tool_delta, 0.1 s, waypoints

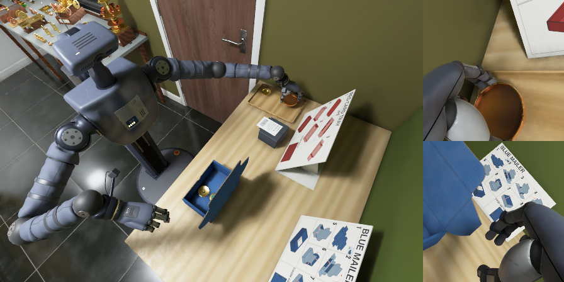R -244 696 147, 25 97 -3, 96 -25 -14, 35, tips 15 22 124, 23 72 125, 6 72 125, -10 40 66, -21 39 60. L 375 913 835, 1 100 1, -100 1 -4, 82, tips 15 -1 124, 24 -97 125, 6 -99 125, -10 -40 61, -21 -40 55. Base. Camera 969, -8 84 53, 100 9 0

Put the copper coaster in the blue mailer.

R500500500t500500500i500500500m500500500r500500499l500499499 L500500491500500501485t500493501i500505501m500503500r500499499l501500500 B500500500
